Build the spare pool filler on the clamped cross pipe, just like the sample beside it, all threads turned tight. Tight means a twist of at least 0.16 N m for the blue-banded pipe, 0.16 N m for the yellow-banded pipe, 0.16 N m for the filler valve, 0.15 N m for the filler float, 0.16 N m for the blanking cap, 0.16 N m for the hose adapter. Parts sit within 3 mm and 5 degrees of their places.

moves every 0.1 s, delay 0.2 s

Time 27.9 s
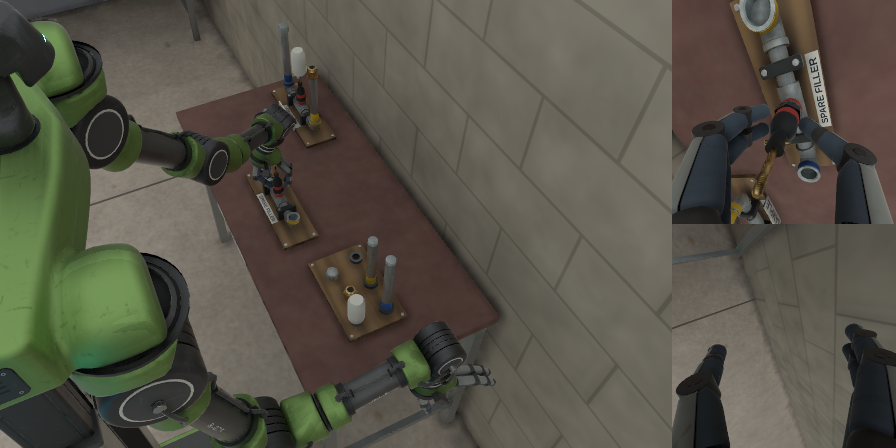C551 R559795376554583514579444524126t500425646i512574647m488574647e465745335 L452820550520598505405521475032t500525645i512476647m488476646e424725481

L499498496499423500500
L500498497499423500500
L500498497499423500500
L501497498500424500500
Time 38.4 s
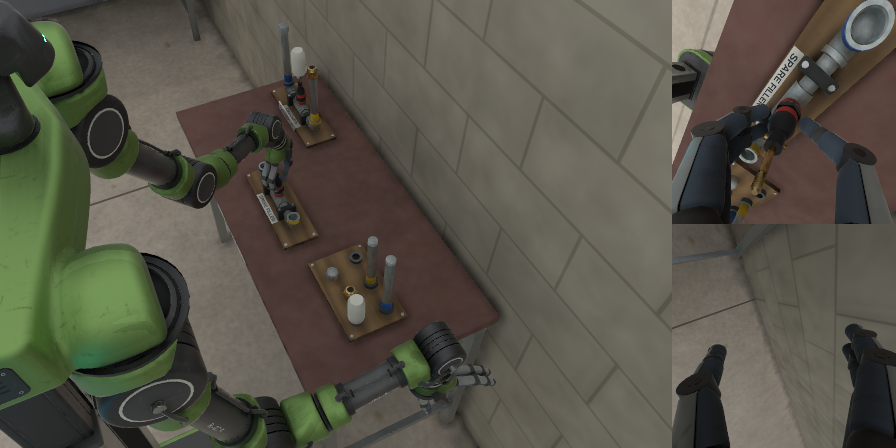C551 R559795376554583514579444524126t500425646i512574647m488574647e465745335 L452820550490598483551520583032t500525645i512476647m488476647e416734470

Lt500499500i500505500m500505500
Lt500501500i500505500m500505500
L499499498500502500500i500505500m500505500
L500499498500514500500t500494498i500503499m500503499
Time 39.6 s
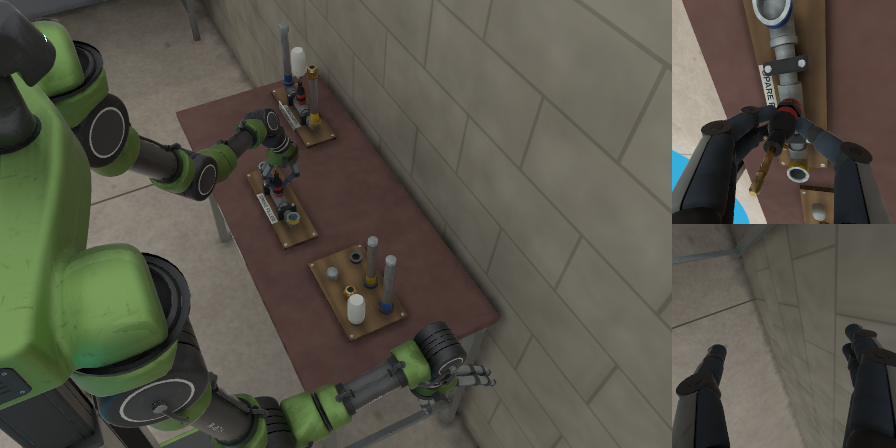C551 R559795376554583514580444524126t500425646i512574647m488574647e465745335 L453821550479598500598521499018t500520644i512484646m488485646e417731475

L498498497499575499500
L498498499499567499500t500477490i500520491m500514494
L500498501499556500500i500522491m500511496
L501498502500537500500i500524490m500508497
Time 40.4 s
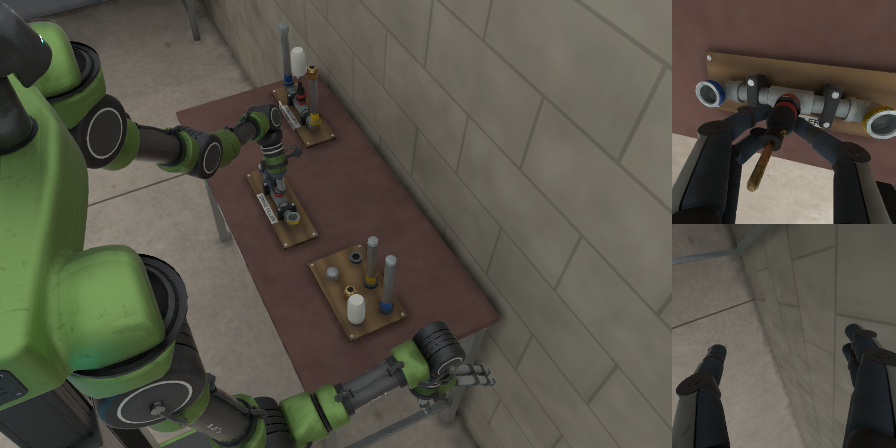C551 R558795376554583514579444524126t500425646i512574647m488574647e465745335 L451821549492598517541519411013t500517643i512480647m488493643e420724483

hold
Lt500490496i500514495m500501500
Lt500501500i500501500m500500499
Lt500502500i500499500m500498500
Lt500503500i500498500m500497500
Lt500503500i500497500m500495501
L505496502501499500500t500509501i500493500m500484503
L505488502500490499500t500511501i500492499m500475503
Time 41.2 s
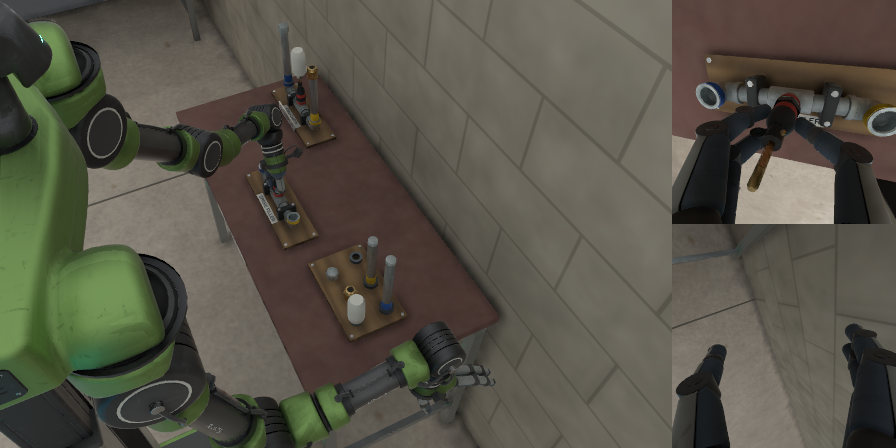C551 R558795376554583514579444524126t500425646i512574647m488574647e465745335 L451821549492598517540519411017t500520643i512477647m488493642e420724483

L505478503500478499500t500508501i500494499m500471503
L502467502498464498500t500505501m500475501
L500459499497453498500i500499500m500493501
L503451494497444496500m500503501
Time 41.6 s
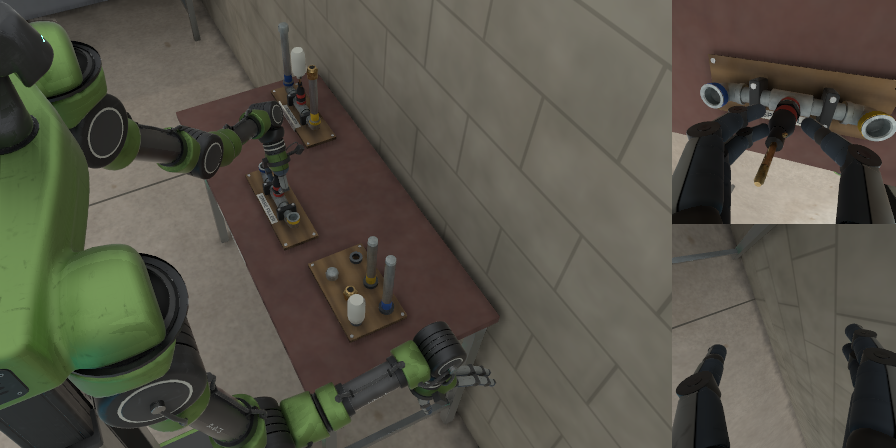C551 R559795376554583514580444524126t500425646i512574647m488574647e465745335 L453818550490598516552519417042t500529644i512470646m488470646e419727480

L509447487497440495500m500507501
L520448473498442494500
L531451460498447493500m500503500
L539457449499454493500
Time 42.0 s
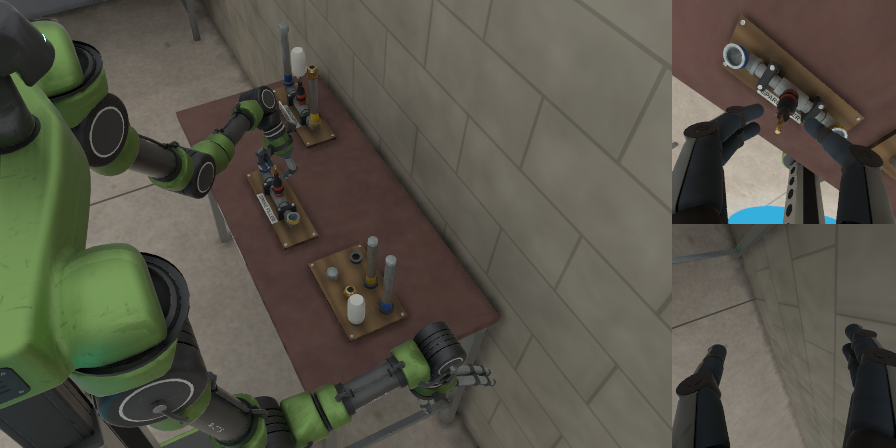C551 R559795376554583514579444524126t500425646i512574647m488574647e465745335 L454803548487599506591514461045t500531645i512470647m488468647e414735470

L544461443500460493500
L547466439500466495500
L549470438500472497500
L550474437500479498500
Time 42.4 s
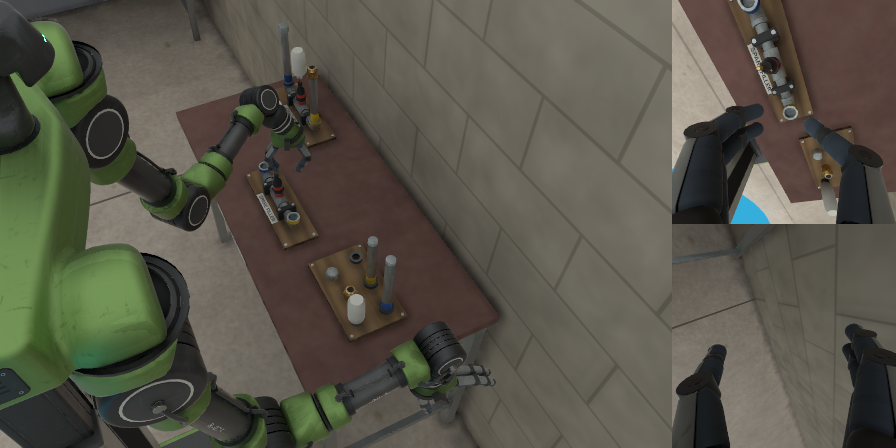C551 R559795376554583514579444524126t500425646i512574647m488574647e465745335 L466789533493600500599507510044t500531645i512470647m488470647e412742453

L550478436500486499500
L551482435
L551486435500498499500
L551489435500504499500
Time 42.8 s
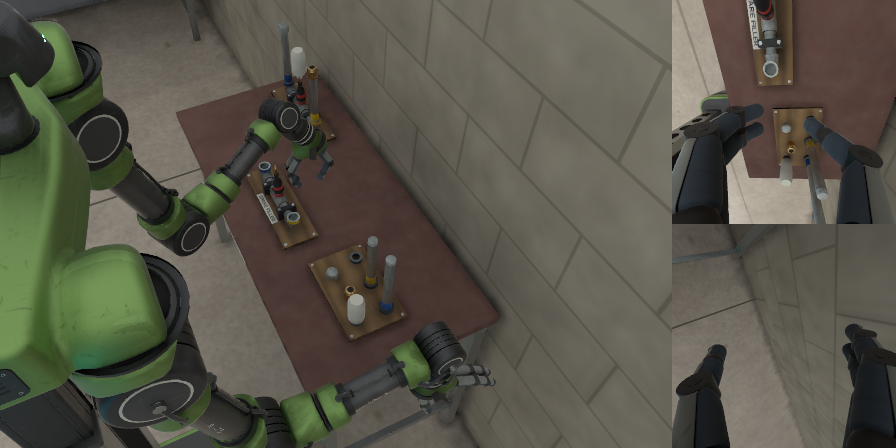C551 R559795376554583514579444524126t500425646i512574647m488574647e465745335 L483781513495600499594505533044t500531645i512470647m488470647e414744444

L551492434500508500500
L551495434499513500500
L552497434499516500500
L552499434499517500500
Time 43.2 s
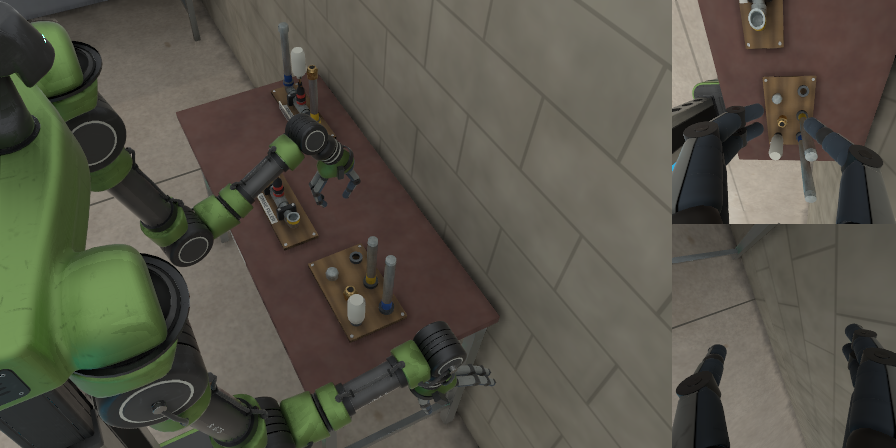C551 R559795376554583514579444524126t500425646i512574647m488574647e465745335 L499777493495600499595505529044t500531645i512470647m488470647e418744439

L551500434500518499500
L549500436500517499500
L545502441500515499500
L536505452499512499500
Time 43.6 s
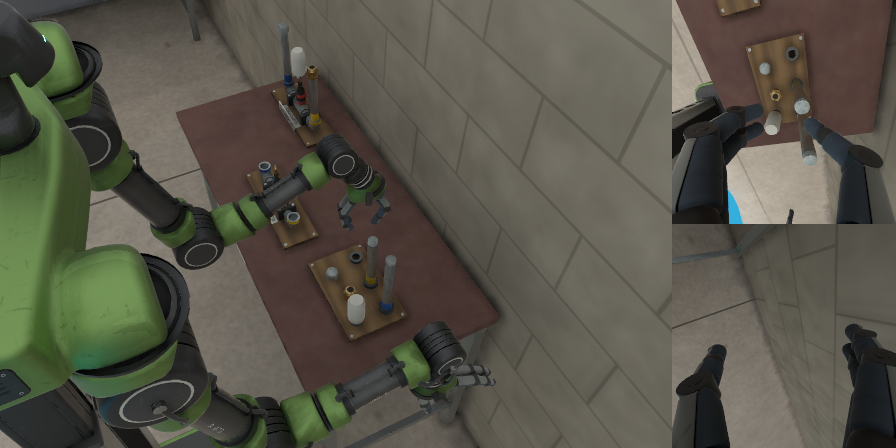C551 R559795376554583514579444524126t500425646i512574647m488574647e465745335 L516777472495600500599505511044t500531645i512470647m488470647e426742437

L525509465499508500500
L514508480
hold
L502502496500501499500
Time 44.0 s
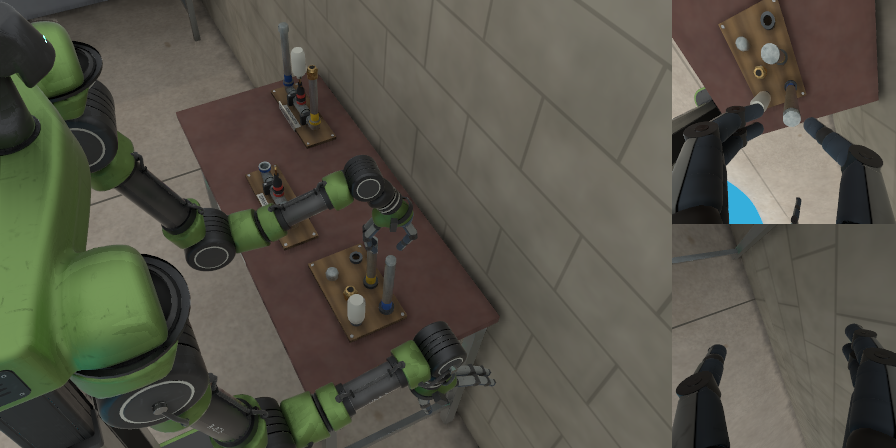C551 R559795376554583514580444524126t500425646i512574647m488574647e465745335 L528779457495600500600505498044t500531645i512470647m488470647e432740435

hold
hold
hold
hold
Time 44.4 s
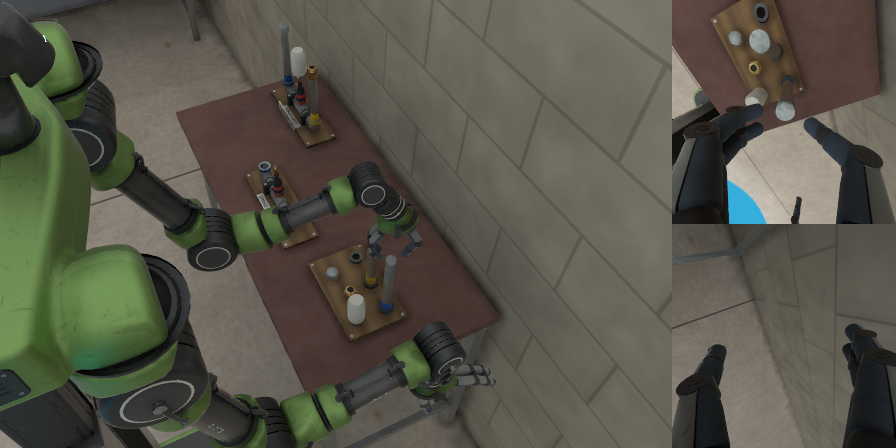C551 R559795376554583514579444524126t500425646i512574647m488574647e465745335 L529780456496600500600504496044t500531645i512470647m488470647e432740434

hold
L500499500
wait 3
L500505499
L500512499
L499524499
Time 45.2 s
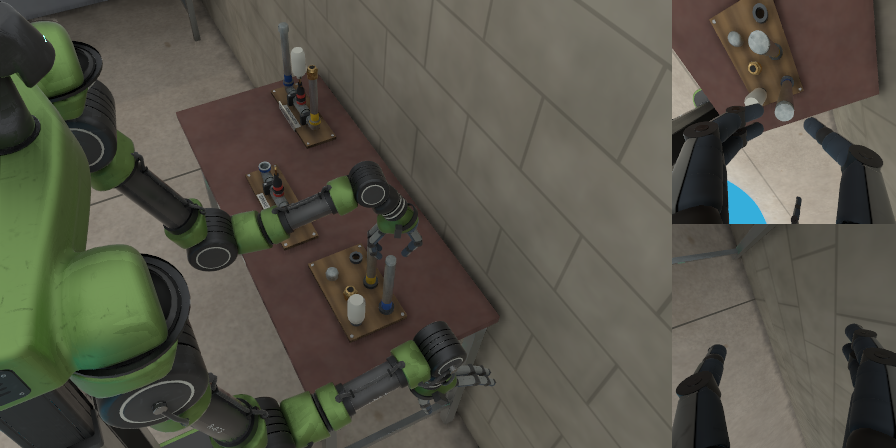C551 R559795376554583514579444524126t500425646i512574647m488574647e465745335 L529780457496600500600504496044t500531645i512470647m488470647e432740435

L499533498
L499537498
L499537498
L499530499
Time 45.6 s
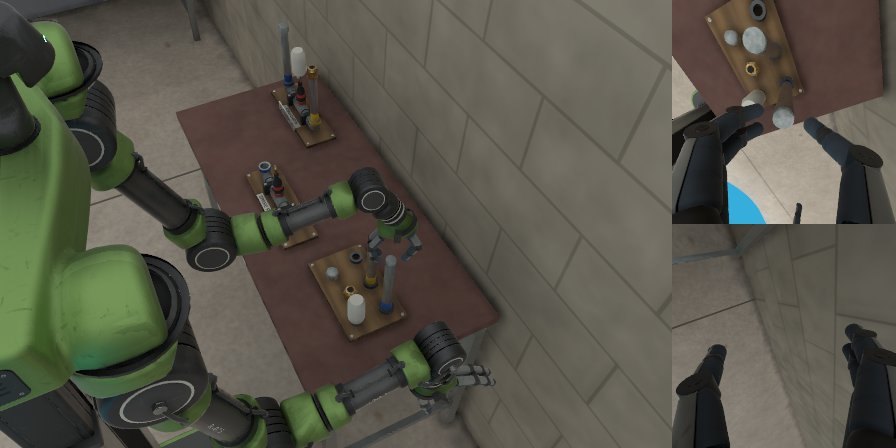C551 R559795376554583514579444524126t500425646i512574647m488574647e465745335 L529788457495600500600505496044t500531645i512470647m488470647e431741434

L499522499
L500512499
hold
hold
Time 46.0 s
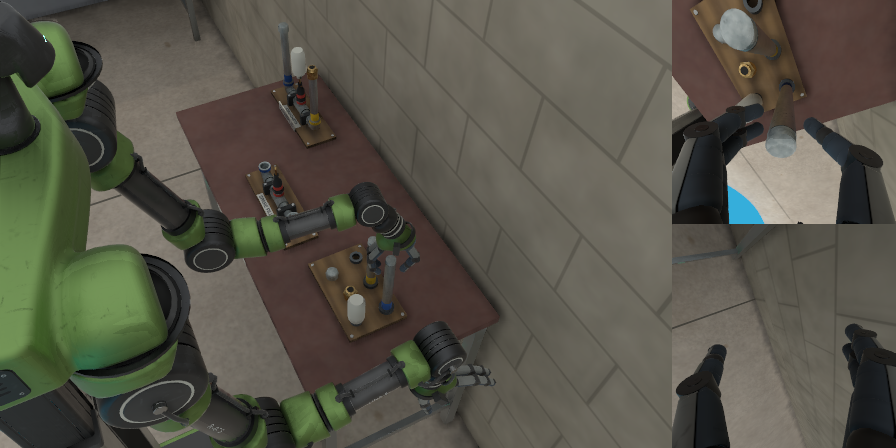C551 R559795376554583514579444524126t500425646i512574647m488574647e465745335 L529797457495600500600505496044t500531645i512470647m488470647e431741434

hold
hold
Lt500496500i500505500m500505500
hold
Lt500496500i500505500m500505500
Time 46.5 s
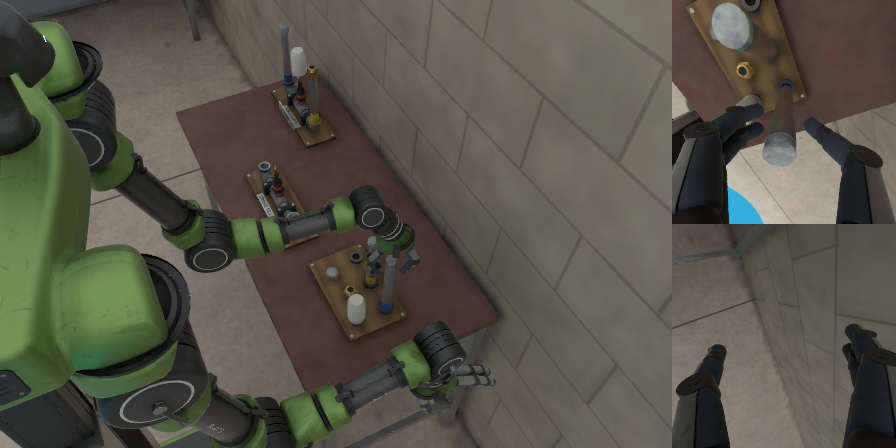C551 R559795376554583514579444524126t500425646i512574647m488574647e465745335 L529798457496600500600504496043t500530645i512470647m488471647e431741434

Lt500496500i500505500m500505500
Lt500496500i500505500m500505500
Lt500496500i500505500m500505500
Lt500496500i500505500m500505500
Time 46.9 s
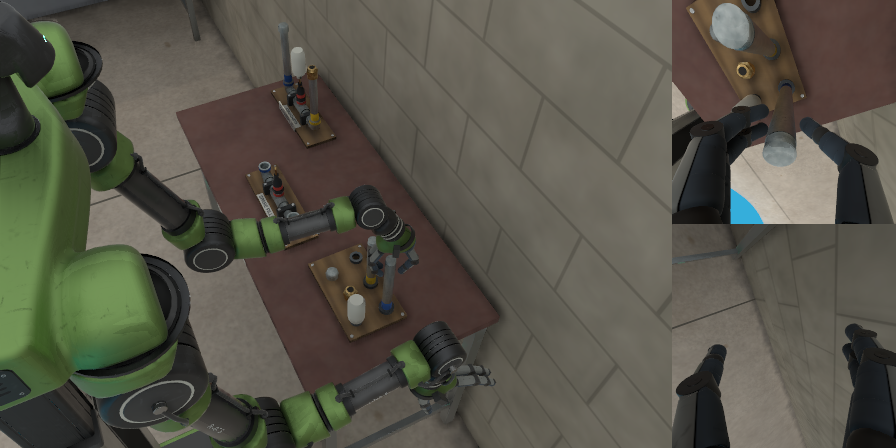C551 R559795376554583514579444524126t500425646i512574647m488574647e465745335 L529798457496600500600504496031t500525645i512477646m488477647e431741434

Lt500496500i500505500m500505500
Lt500496500i500505500m500505500
Lt500496500i500505500m500505500
Lt500501500i500505500m500500499
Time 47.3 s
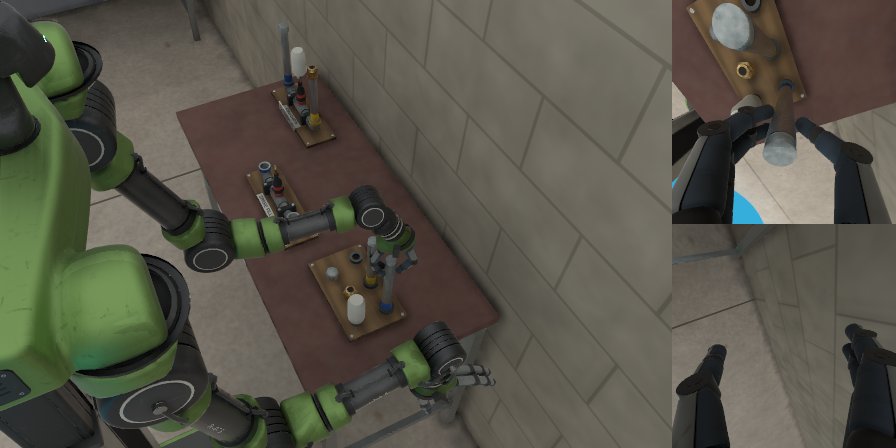C551 R559795376554583514579444524126t500425646i512574647m488574647e465745335 L529798457496600500600504496021t500520645i512482647m488482647e431741434

Lt500496499i500504499m500504499
Lt500486495i500510496m500511496
Lt500477490i500515493m500516494
L499494499t500483493i500512495m500512496
L500485501501499500500t500483493i500513495m500514495
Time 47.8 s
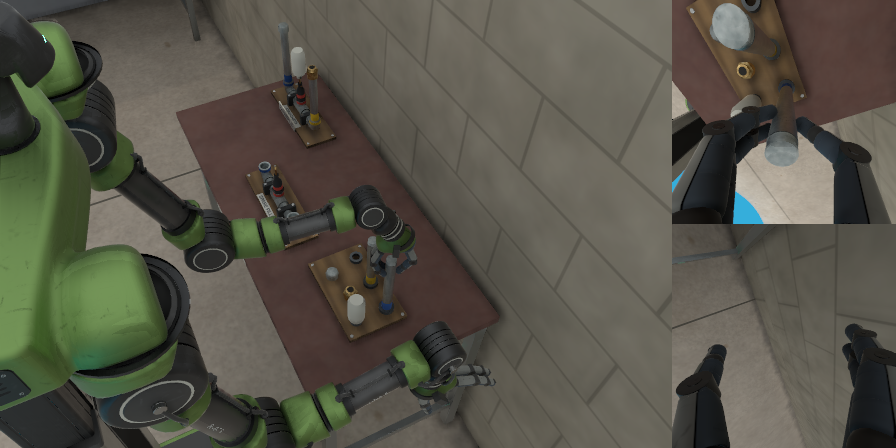C551 R559795376554583514579444524126t500425646i512574647m488574647e465745335 L529798457496600500600504496018t500519645i512484647m488484646e431741434

L503475512501496500500t500483493i500515494
L508469530500493500500t500480491i500517493m500517493
L513471550500489500500t500478490i500518492m500518493
L517478567500486500500t500477489i500519492m500519492
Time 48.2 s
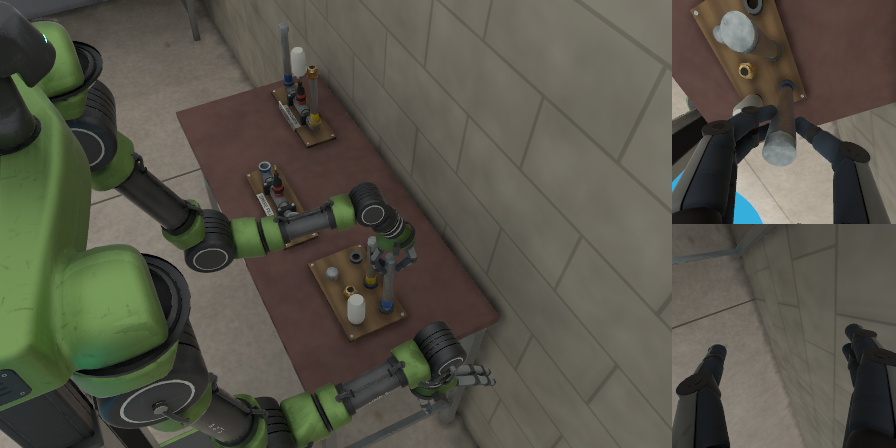C551 R559795376554583514579444524126t500425646i512574647m488574647e465745335 L529794458495600500600505498017t500518644i512484646m488484646e432740435

L515486577500485500500
L508490582501484499500
L494491581501484499500
L478490577501483499500
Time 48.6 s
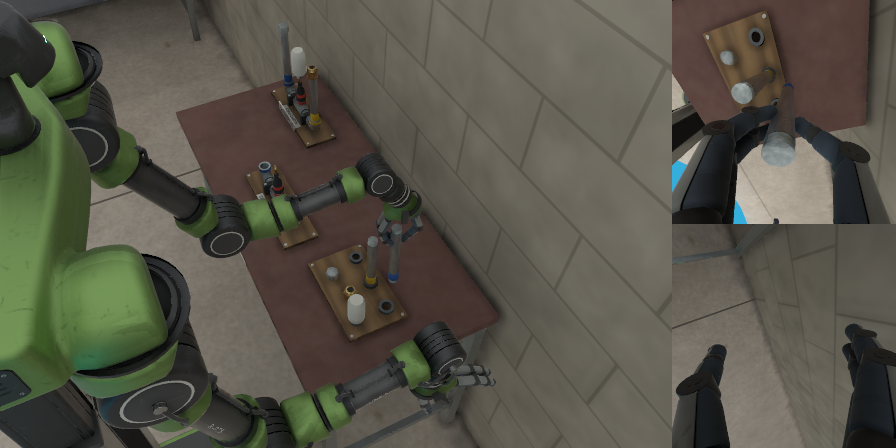C551 R559795376554583514580444524126t500425646i512574647m488574647e465745335 L534788480495600499599505513016t500518644i512484646m488484646e441734445

L461489571501483500500
L449489565501483500500
L441489560501483500500
L438489557501483500500
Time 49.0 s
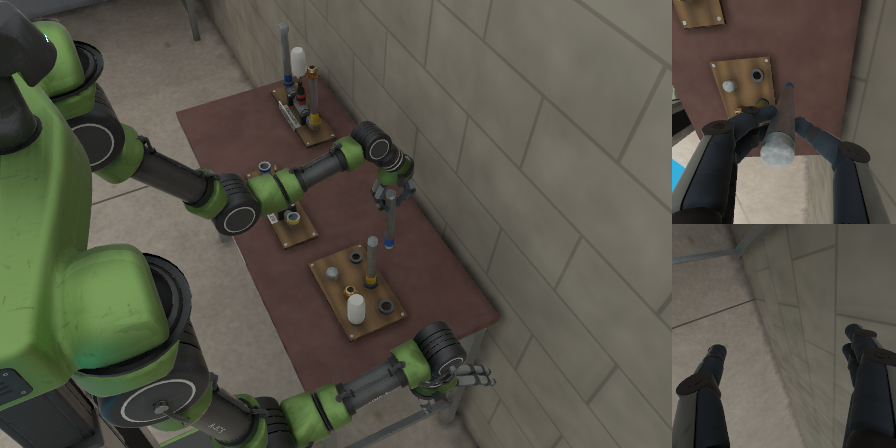C551 R559795376554583514580444524126t500425646i512574647m488574647e465745335 L528785505496600498595504531016t500518644i512484646m488484646e439733453

L436489556500482500500
L436489556500482500500
L436490556500482500500
L437489556500482501500
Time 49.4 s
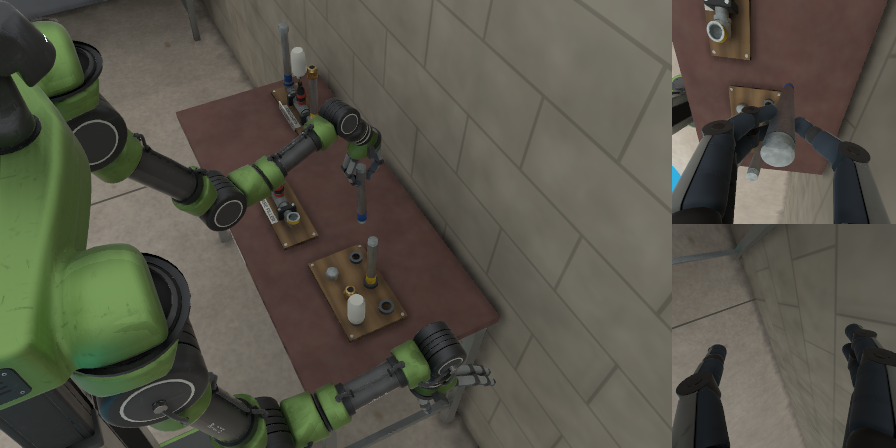C551 R559795376554583514580444524126t500425646i512574647m488574647e465745335 L508782524497600498587504549016t500518644i512484646m488484646e430735458

L437489556501482501500
L436489555501482501500
L435489555501482500500
L434490553500482500500
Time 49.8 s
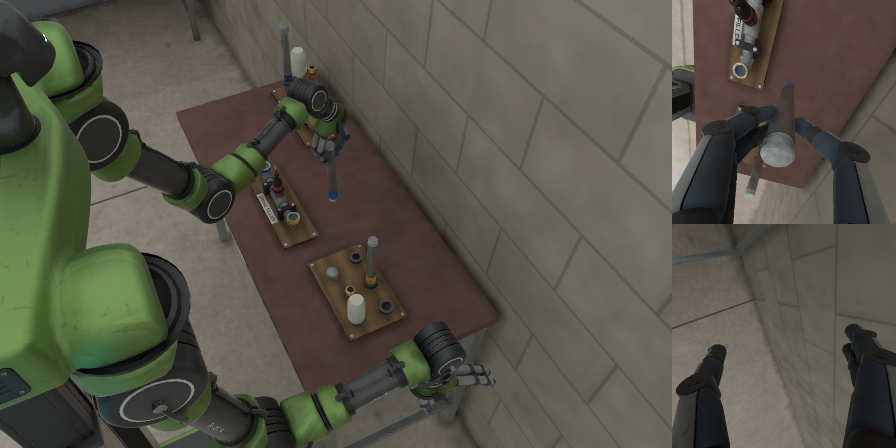C551 R559795376554583514579444524126t500425646i512574647m488574647e465745335 L488780542497600497575504566016t500518644i512484646m488484646e424735464

L433491551500483500500
L430493549500483500500
L430495545501483500500
L430498540501484500500t500478490i500520491
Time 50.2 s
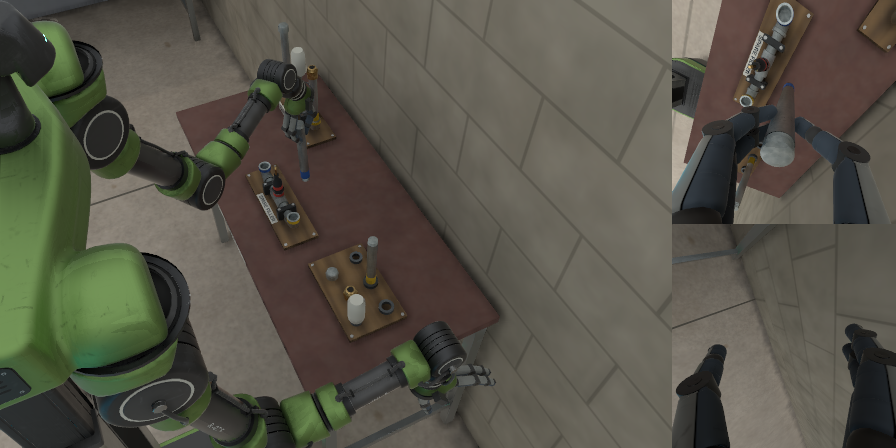C551 R559795376554583514579444524126t500425646i512574647m488574647e465745335 L466777560498600496561504579016t500518644i512484646m488484646e418733472

L439502533501486501500
L453506524500489501500
L470507514500493501500
L485504506500496500500
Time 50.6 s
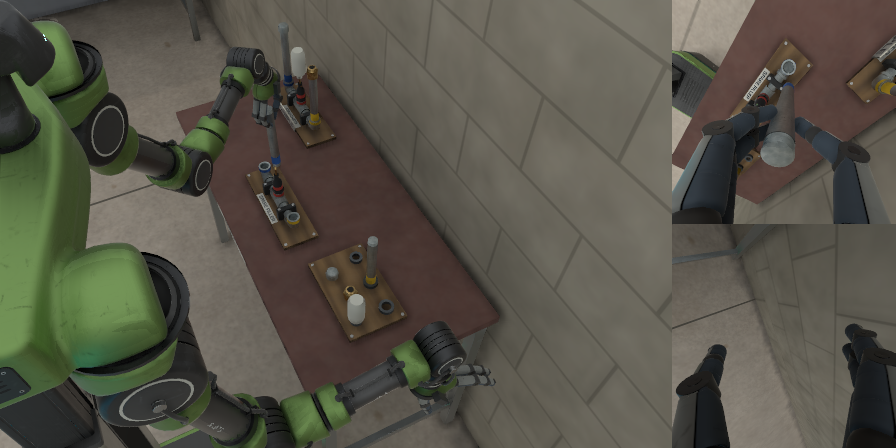C551 R559795376554583514579444524126t500425646i512574647m488574647e465745335 L445777573499600496546504588016t500518644i512484646m488484646e412731477

L494500502
hold
hold
hold
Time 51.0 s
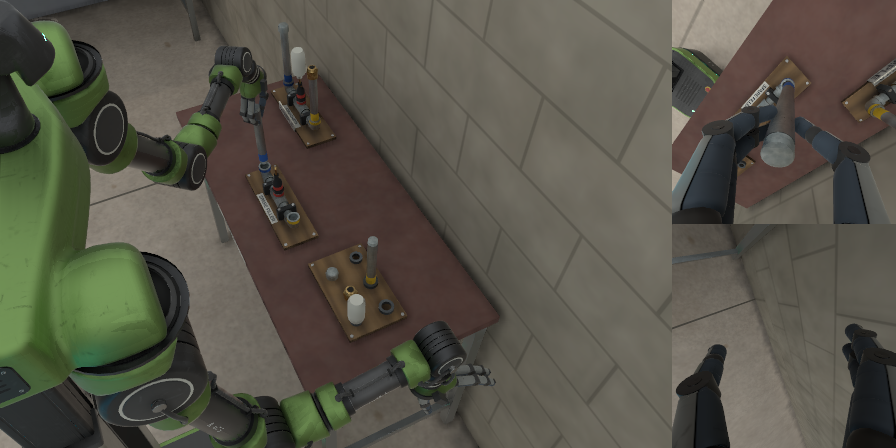C551 R559795376554583514579444524126t500425646i512574647m488574647e465745335 L440780576499600496542504591016t500518644i512484646m488484646e411730478

hold
hold
hold
hold
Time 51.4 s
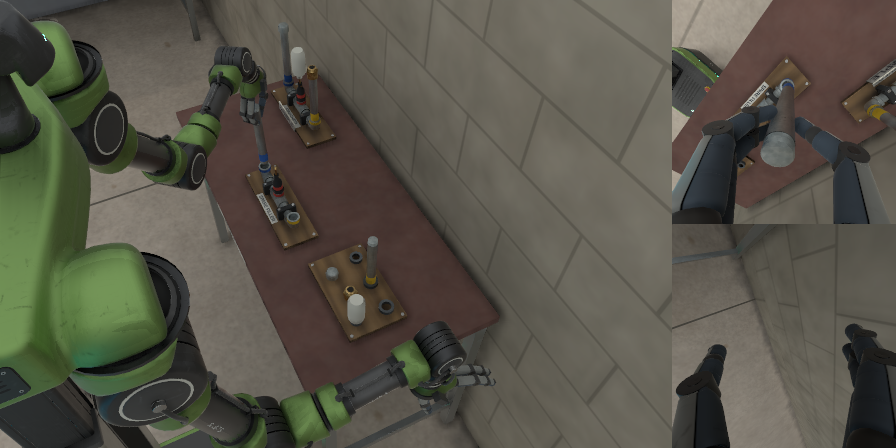C551 R559795376554583514579444524126t500425646i512574647m488574647e465745335 L440780576499600496542504591016t500518644i512484646m488484646e411730478

L500499498499500500500
L500501499498500501500
L500503499
L500505499498501501500
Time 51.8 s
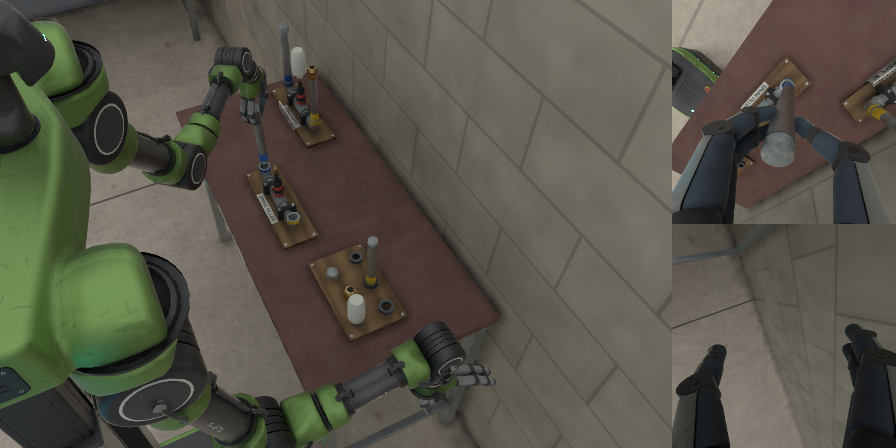C551 R559795376554583514579444524126t500425646i512574647m488574647e465745335 L440780576499600495542505591016t500518644i512484646m488484646e411730479

L500506499
L500506499
L500506499
L499505498
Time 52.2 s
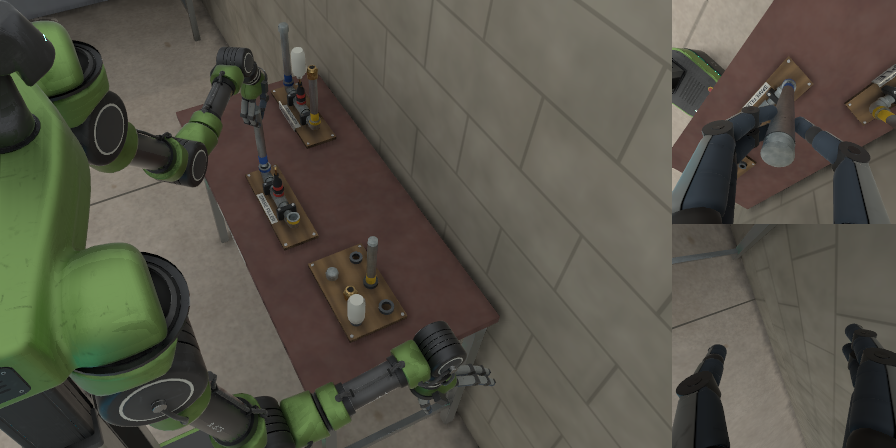C551 R559795376554583514579444524126t500425646i512574647m488574647e465745335 L440782576497600493543507590016t500518644i512484646m488484646e411729480

L499504498
L499503498501502500500
L500502498500514500500
L500500498500529500500
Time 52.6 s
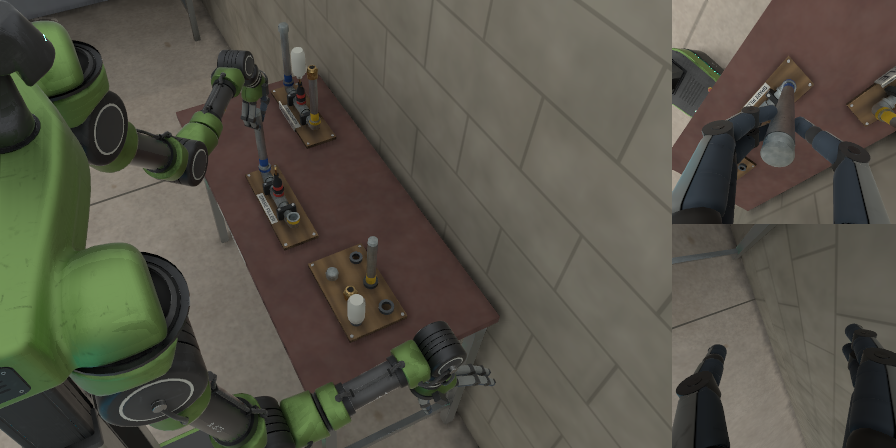C551 R559795376554583514579444524126t500425646i512574647m488574647e465745335 L440785576497600493543507590016t500518644i512485646m488484646e411729480

L500500497500547500500
L500500497500561500500
L500500497499571502500
L500500497499575504500
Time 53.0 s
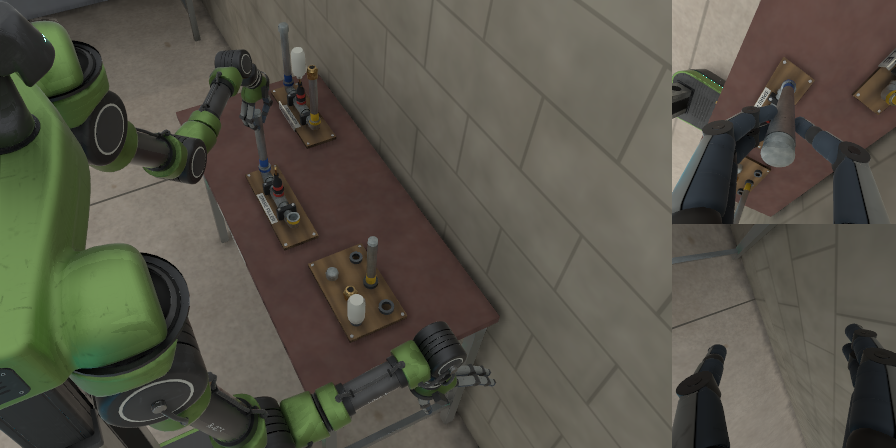C551 R559795376554583514579444524126t500425646i512574647m488574647e465745335 L440785576495600494570508571016t500518644i512485646m488485646e410727483

L500500497500576505500
L500500496500576505500
L499500496501577506500
L498499496502577506500
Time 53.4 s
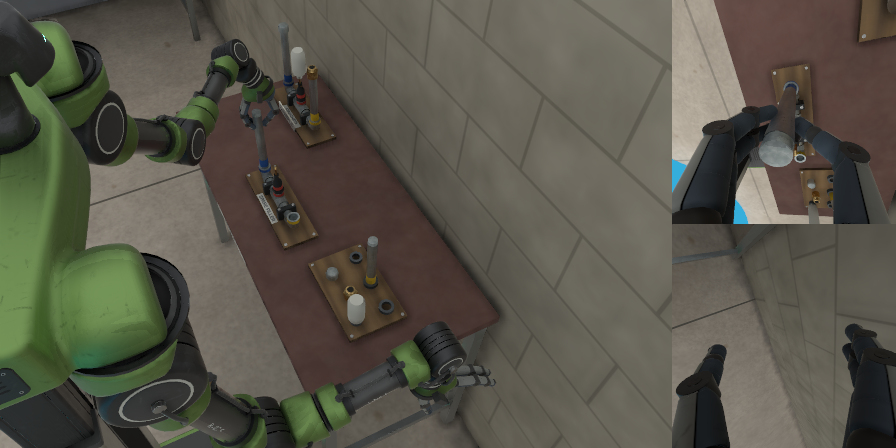C551 R559795376554583514580444524126t500425646i512574647m488574647e465745335 L440785576488599501599512499016t500518644i512485646m488484646e411718492

L498499496502577504500
L497499497501576503500t500479491i500521490m500520491
L497499498501576502500
L496499498500576501500
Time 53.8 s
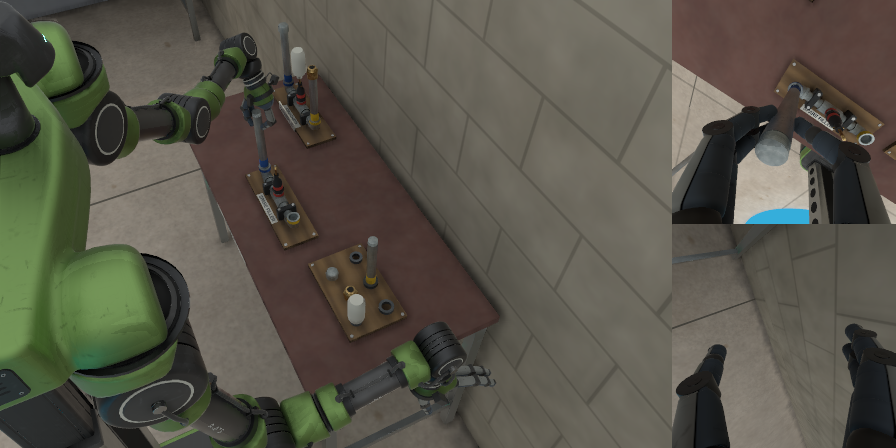C551 R559795376554583514580444524126t500425646i512574647m488574647e465745335 L440785576489598514564518425016t500517644i512484646m488484646e415710498

L496499499500576501500
L497499499500576501500
L497499500501576501500
L497499500502577501500
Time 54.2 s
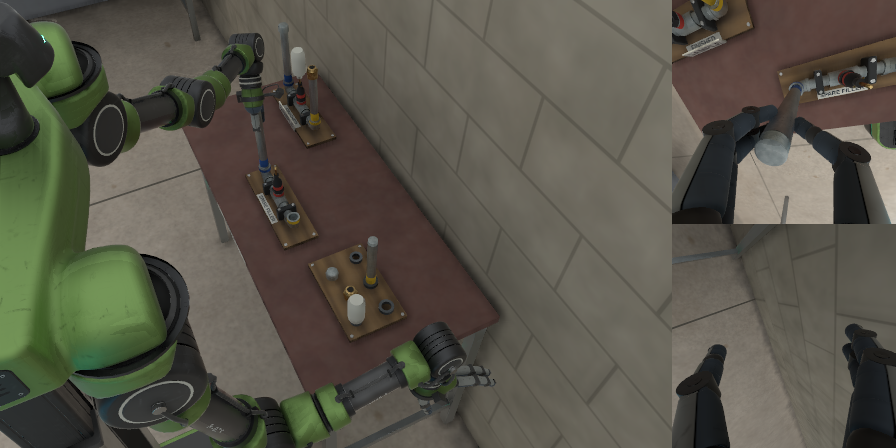C551 R559795376554583514579444524126t500425646i512574647m488574647e465745335 L440785575504598518488518402016t500517644i512485646m488484646e418703502

L498499500502577501500
L498499501502577501500
L499499501502576502500
L499499501502577501500
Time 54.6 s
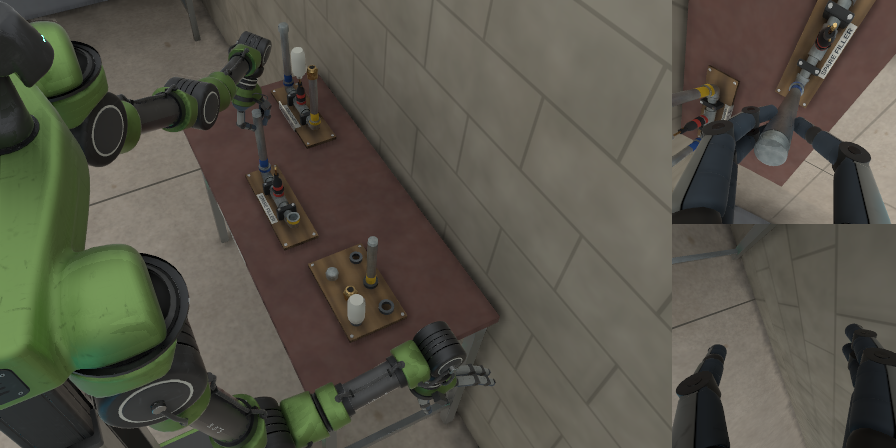C551 R559795376554583514579444524126t500425646i512574647m488574647e465745335 L439785576516598510419519444016t500517644i512484646m488484646e420708498

L500498501502577501500
L500498501501577501500
L501498500501576501500t500480492
L501498500501576500500
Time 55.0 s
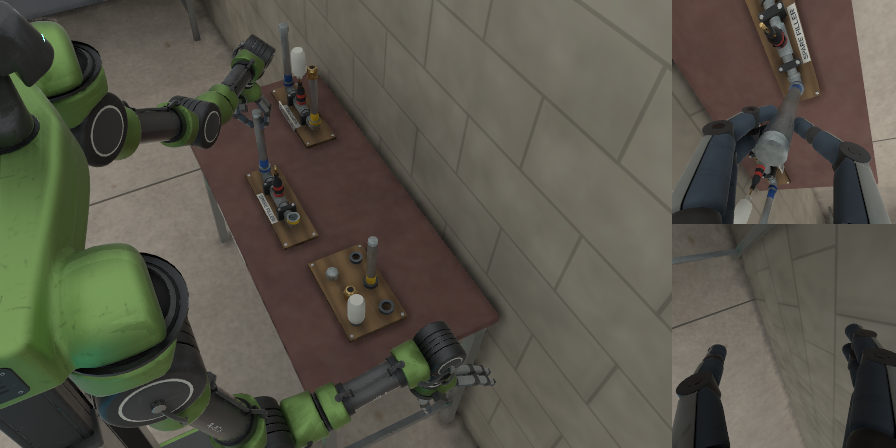C551 R559795376554583514579444524126t500425646i512574647m488574647e465745335 L439785576518598495405519523016t500517644i512484646m488484646e419716492

L502498499501576499500
L502498499501575499500
L502498498502567499500
L501498498502556499500
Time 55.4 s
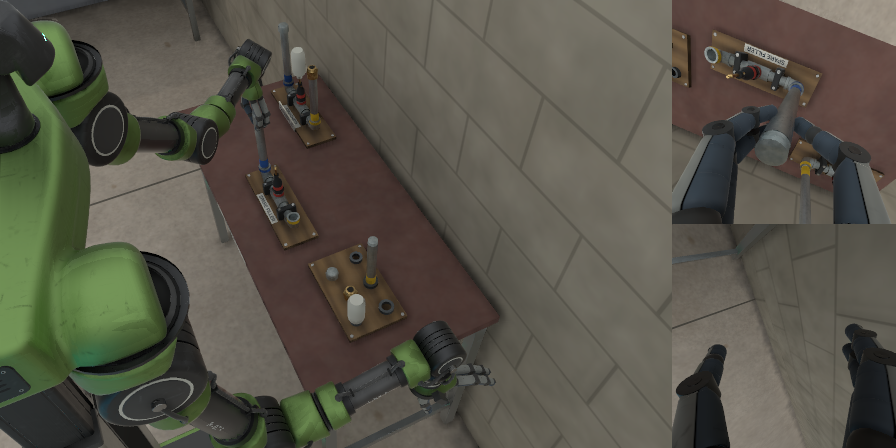C551 R559795376554583514579444524126t500425646i512574647m488574647e465745335 L439785576508598483454519587016t500518644i512485646m488484646e416722487

L501498498501537499500
hold
L500498498500508500500
hold
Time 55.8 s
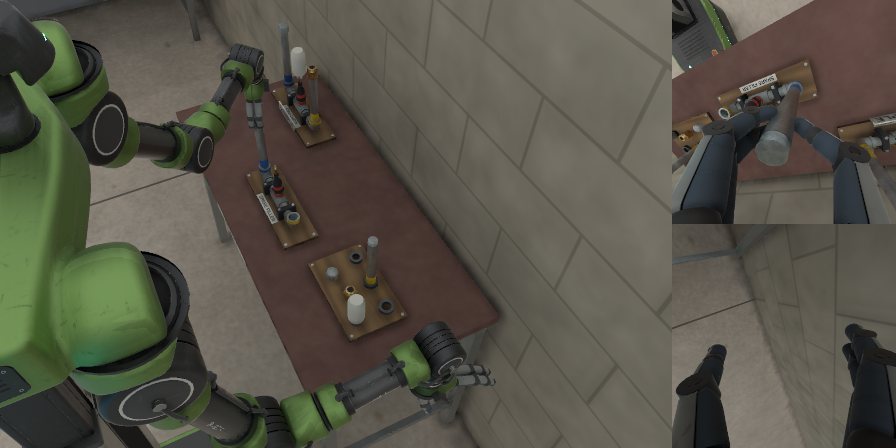C551 R559795376554583514579444524126t500425646i512574647m488574647e465745335 L440785577498599483509517598016t500517644i512485646m488484646e414724485

hold
hold
L500499497t500490497i500511496m500511496
L499499497499498500500t500499500i500501500m500501500
L499499497499486500500t500501500i500499500m500499500
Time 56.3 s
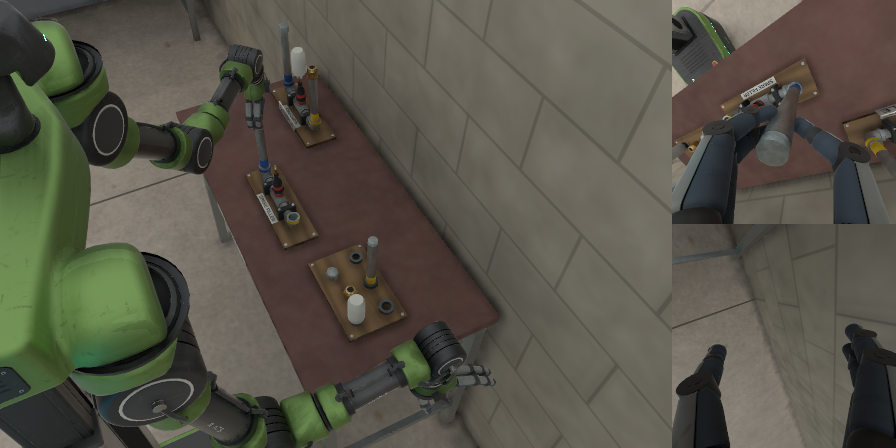C551 R559795376554583514579444524126t500425646i512574647m488574647e465745335 L440785577498599484513517598016t500518644i512484646m488484647e414724485

L499498497499471499500t500502500i500497500m500497500
L498498497499452499500t500503499i500496499m500496499
L498498497500438500500t500502500
L498498498500429500500t500501500
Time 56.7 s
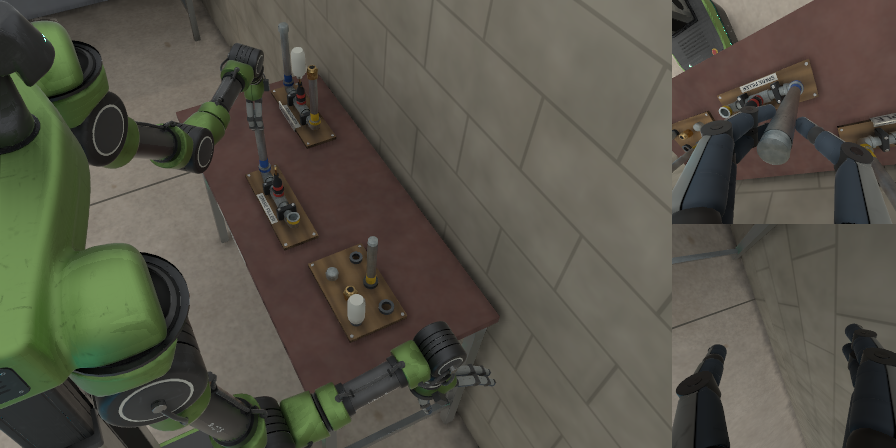C551 R559795376554583514579444524126t500425646i512574647m488574647e465745335 L440785576503598482488518598023t500522644i512482647m488481647e415724485

L498498499500425500500
L498498499501424500500
L498498498500424501500t500500499
L499498498500424501500
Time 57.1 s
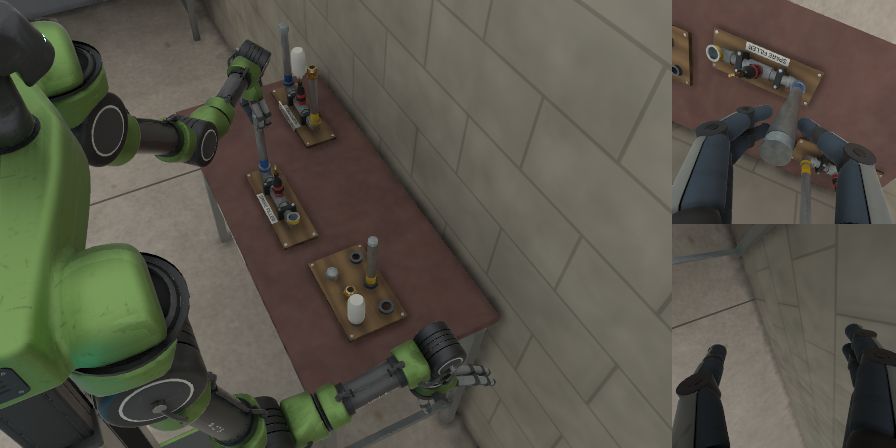C551 R559795376554583514579444524126t500425646i512574647m488574647e465745335 L440785576516598489422519559027t500523644i512479646m488479646e418720489

L499498498500424501500
L499498497500424500500t500499500
L499498496500425500500
L499498496500425500500
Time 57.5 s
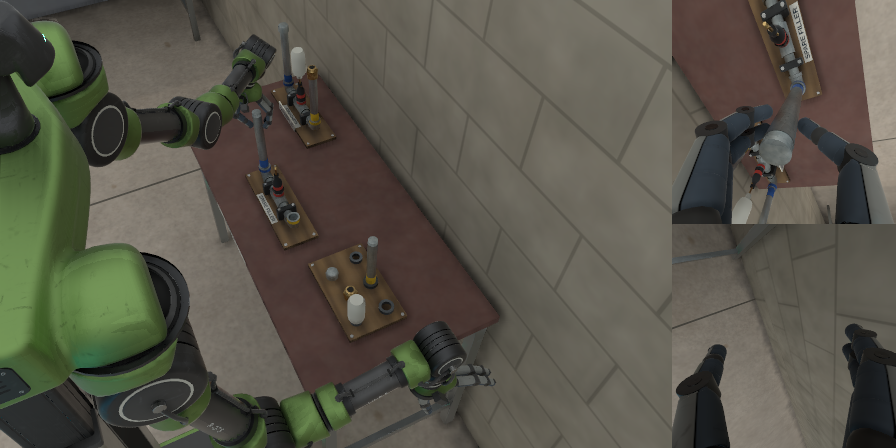C551 R559795376554583514579444524126t500425646i512574647m488574647e465745335 L440785576518598504404519481027t500524644i512479646m488479646e420712495

L499498496499425500500
L499498497499424500500
L500498497499424500500
L500498497499424499500
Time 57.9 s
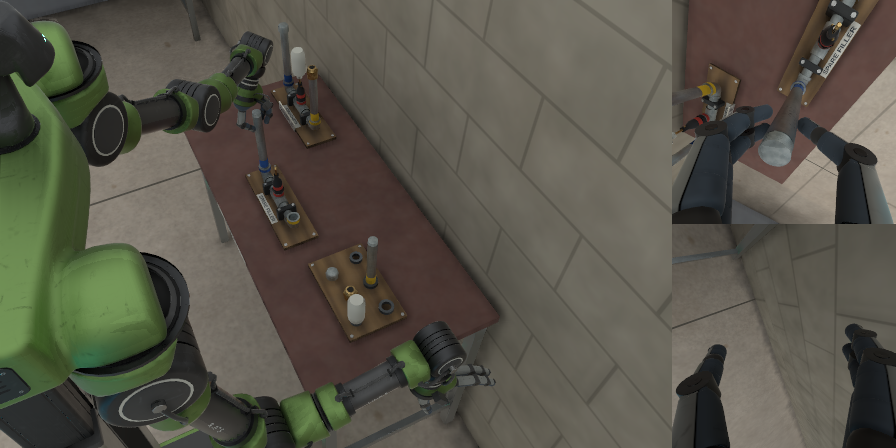C551 R559795376554583514579444524126t500425646i512574647m488574647e465745335 L440785576510598517450519416027t500523644i512479646m488479646e419705501

L500497497499424499500
L500498497500424499500
L501498497500424499500
L501499497500424499500
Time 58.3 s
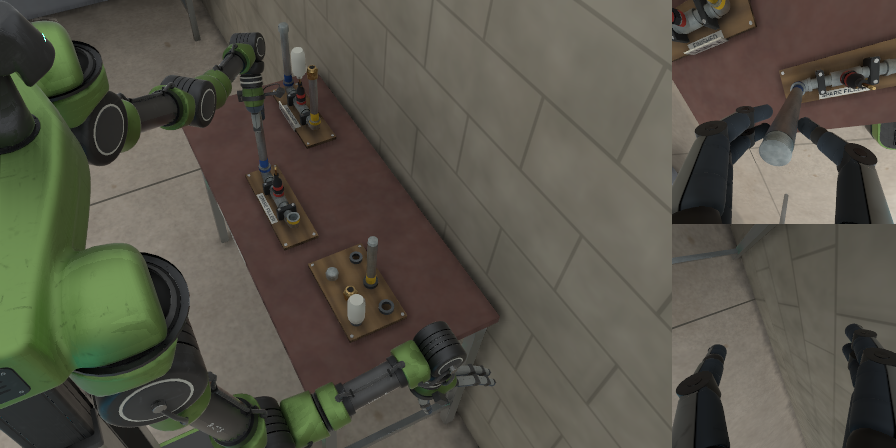C551 R559795376554583514579444524126t500425646i512574647m488574647e465745335 L440785576494598518529519406027t500523644i512479646m488479646e417707500

L500498498499424499500
L500498498499424498500
L500499499500424498500t500500501i500497500m500497500
L500499499500424499500
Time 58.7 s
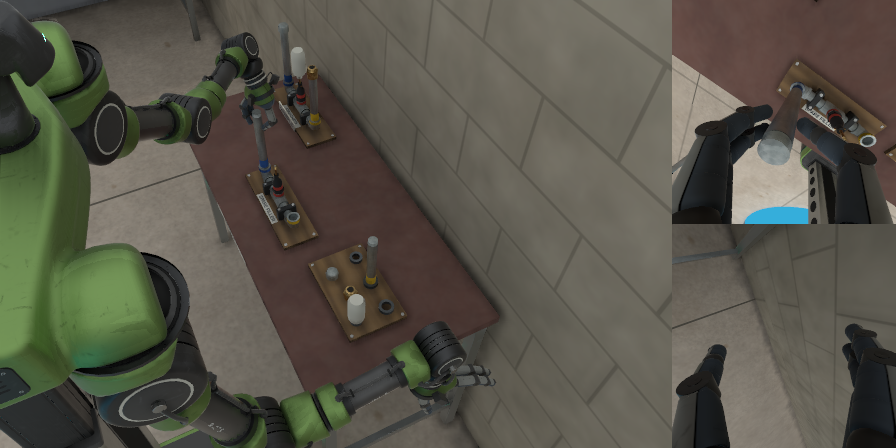C551 R559795376554583514579444524126t500425646i512574647m488574647e465745335 L440785576483598508590519460026t500523644i512479646m488479646e414714495

L500499499500424499500
L500499499500424499500
L500499499501426499500
L500499500501434499500
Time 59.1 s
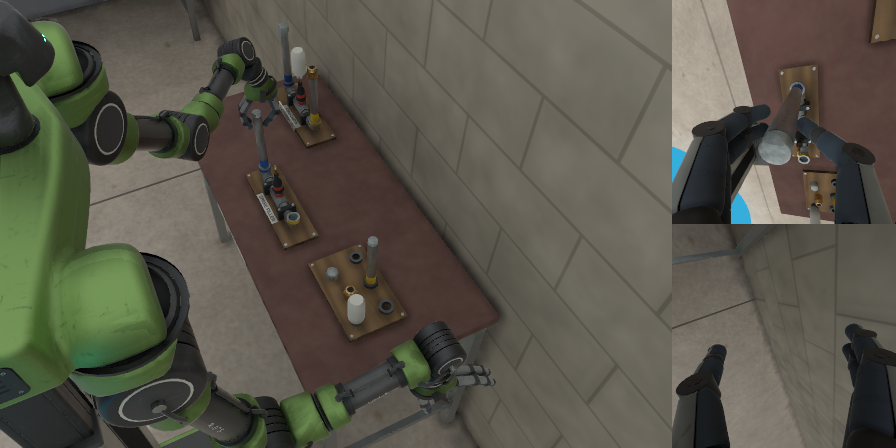C551 R559795376554583514579444524126t500425646i512574647m488574647e465745335 L440785576484598490585519549030t500523645i512477646m488476646e413721489

L500499500501445499500
L500498500501464499500
L500498499501481500500
Lt500501500
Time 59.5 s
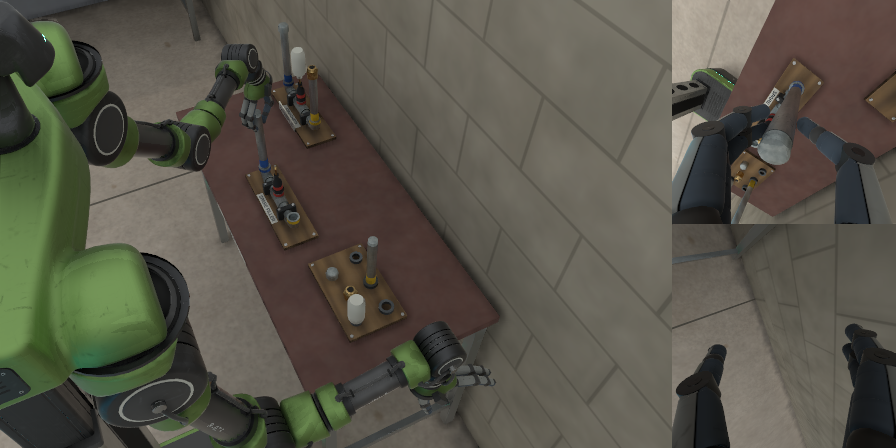C551 R559795376554583514579444524126t500425646i512574647m488574647e465745335 L440785576492598484547518587029t500523645i512476646m488476646e413724486

hold
hold
hold
Lt500496500i500504500m500504500
hold
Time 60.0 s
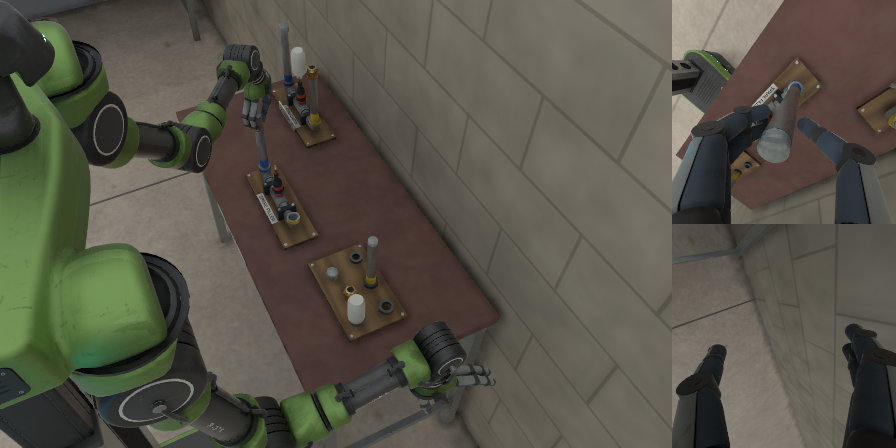C551 R559795376554583514579444524126t500425646i512574647m488574647e465745335 L440784576492598484541517589030t500524645i512476646m488476646e414724486

Lm500504500
Lt500496500i500504500m500504500
Lt500502500i500504500m500504500
L499499498500502500500i500504500m500504500
L499500497500514500500t500502500i500501500m500504500
L500500497500529500500i500499500m500504500
